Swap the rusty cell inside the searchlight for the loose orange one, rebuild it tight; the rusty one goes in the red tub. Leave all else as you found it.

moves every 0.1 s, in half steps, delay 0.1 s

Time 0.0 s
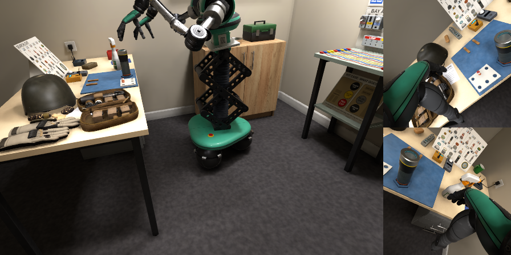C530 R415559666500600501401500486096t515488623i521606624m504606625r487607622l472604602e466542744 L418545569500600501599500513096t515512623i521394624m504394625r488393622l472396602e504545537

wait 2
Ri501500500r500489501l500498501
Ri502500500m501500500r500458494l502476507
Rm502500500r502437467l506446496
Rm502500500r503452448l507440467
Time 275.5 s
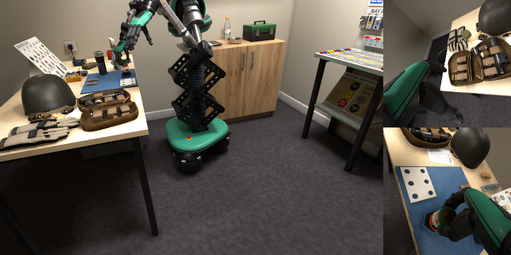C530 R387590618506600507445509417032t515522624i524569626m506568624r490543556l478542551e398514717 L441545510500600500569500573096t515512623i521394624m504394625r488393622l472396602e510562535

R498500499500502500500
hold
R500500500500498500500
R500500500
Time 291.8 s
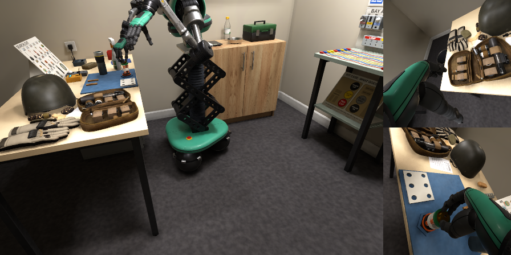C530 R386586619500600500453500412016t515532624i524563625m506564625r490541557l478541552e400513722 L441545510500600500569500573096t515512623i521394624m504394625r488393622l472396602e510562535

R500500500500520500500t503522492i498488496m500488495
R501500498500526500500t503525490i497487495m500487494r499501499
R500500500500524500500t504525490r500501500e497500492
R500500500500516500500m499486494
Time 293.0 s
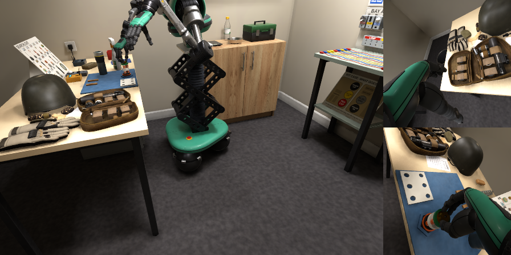C530 R386586619500600500450500413017t515532624i523564625m506564625r490543556l478542551e400513722 L441545510500600500569500573096t515512623i521394624m504394625r488393622l472396602e510562535

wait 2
Rt504519494i499489497m499489496
Rt501507498i500496499m500496499
Rt500499500i500501500m500501500
Rt500499500i499501500
R502500501t500499500i499502500m500502500
Rt500498500i499502500m500502500
Rt500493500i500505500m500505500r500499501l500499501
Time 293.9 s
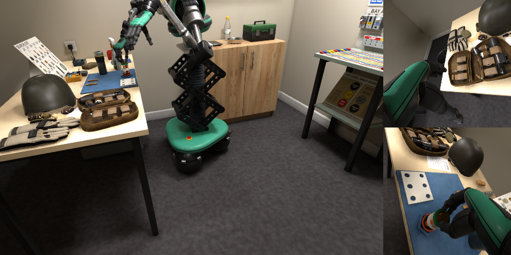C530 R386586619500600500450500414022t515530624i524567625m506567626r490543556l478542551e400513722 L441545510500600500569500573096t515512623i521394624m504394625r488393622l472396602e510562535

Rt500488500i500512499m500512499r500500503
Rt500489500i500511500m500510500r500499504l500499504
Ri500505500m500505500r500497505l501497505
Rr500498506l501498505
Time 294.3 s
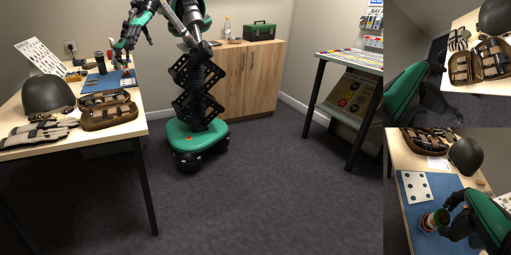C530 R387586619500600500450500414045t515518624i523578625m506578625r490542560l478541554e400513722 L441545510500600500569500573096t515512623i521394624m504394625r488393622l472396602e510562535

Rr500499505l501499504
hold
Rr500500502
Rl500500501
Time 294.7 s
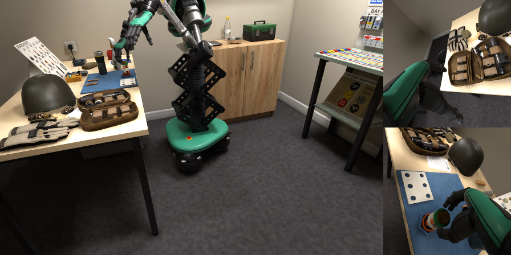C530 R386586619500600500450500414046t515516624i524578625m506578625r490540566l478539559e400513722 L441545510500600500569500573096t515512623i521394624m504394625r488393622l472396602e510562535

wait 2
R500488500500498500500t500494500i500506500m500506500
R502474501t500497500i500503500m500503500
R502456501t500493500i500507500m500507500
R500444500t500489500i500510500m500510500
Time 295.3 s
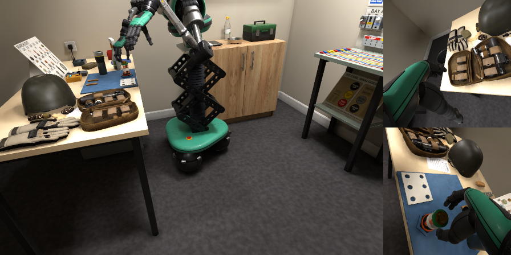C530 R387581619500600500450500413055t515512624i524582625m506582625r490540566l478539559e400511723 L441545510500600500569500573096t515512623i521394624m504394625r488393622l472396602e510562535

R496432502500494500500t500488500i500511500m500511500e508460509
R489424504500486500500
R468422515500482500500
R445430526500482500500
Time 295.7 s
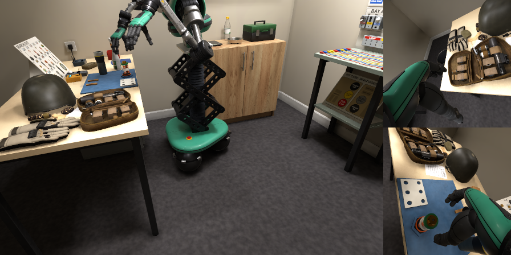C530 R384567620500600500457500410077t515500624i524593625m506593625r490540566l478539559e402504726 L441545510500600500569500573096t515512623i521394624m504394625r488393622l472396602e510561535

R422450538500484500500
R409476543500482500500
R402492544500482500500
R401498546500482500500
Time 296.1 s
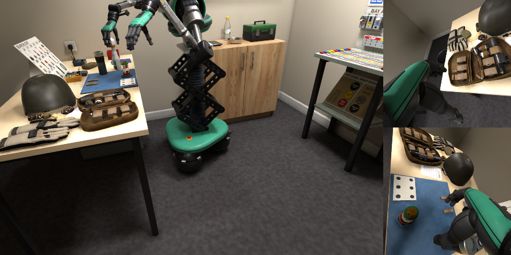C530 R367560628500600500468500405078t515500624i524593625m506593625r490540566l478539559e404506730 L441545510500600500569500573096t515512623i521394624m504394625r488393622l472396602e510561535

R401500546500482500500
R402502544500482500500e490520484
R405500544502482501500e487514472
R413502541500484503500e485514468
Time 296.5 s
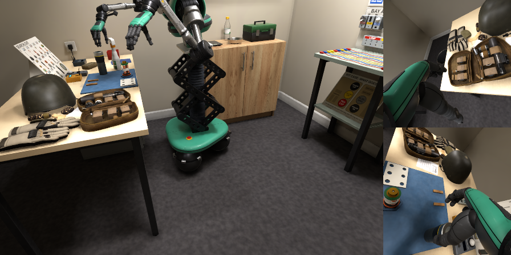C530 R347560637501600500480500402078t515500624i524593625m506593625r490540566l478539559e401510727 L441545510500600500569500573096t515512623i521394624m504394625r488393622l472396602e510562535

R438514528500488503500
R467526516
R489522506502496501500
hold
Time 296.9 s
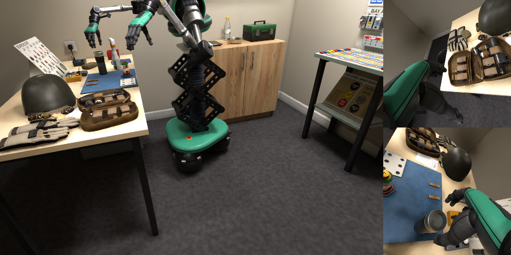C530 R339564641500600500486500401078t515500624i524593625m506593625r490540566l478539559e400513723 L441545510500600500569500573096t515512623i521394624m504394625r488393622l472396602e510561535

R500500500500500500500
hold
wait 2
R500520497
R501542496
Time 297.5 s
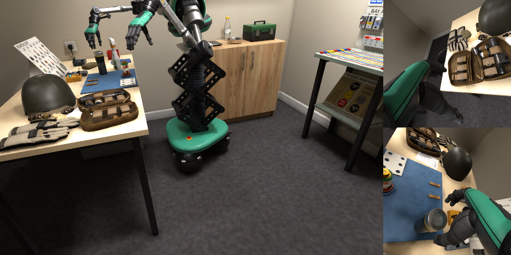C530 R339564641500600500486500401078t515500624i524593625m506593625r490540566l478539559e400514722 L441545510500600500569500573096t515512623i521394624m504394625r488393622l472396602e510561535

R501558496
R500556497
R500554500
R500550500e500516497
